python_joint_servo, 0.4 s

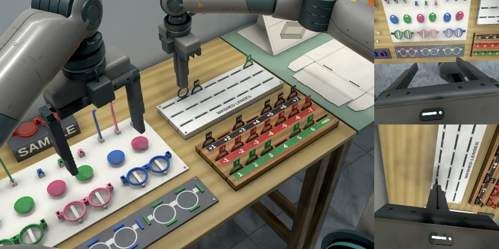R joints 91 18 -87 65 -91 93 -37, 747 -117 60, 0 0 -100, -99 11 0, 2. L joints 116 48 -87 112 114 -103 67, 511 248 263, 0 0 -100, 0 -100 0, 128. Torso joints 606. Base. Camera 49 437 771, 56 -45 -70, -66 -75 -5
right.servo_j([1.584, 0.312, -1.527, 1.128, -1.584, 1.618, -0.641])
right.gripper.move(0.002)
left.servo_j([2.016, 0.832, -1.527, 1.947, 1.993, -1.799, 1.171])
left.gripper.move(0.128)
torso.move(0.606)
base.move(0.000, 0.000, 0.000)

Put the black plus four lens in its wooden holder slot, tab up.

right.servo_j([1.637, 0.466, -1.493, 1.444, -1.528, 1.686, -0.474])
right.gripper.move(0.000)
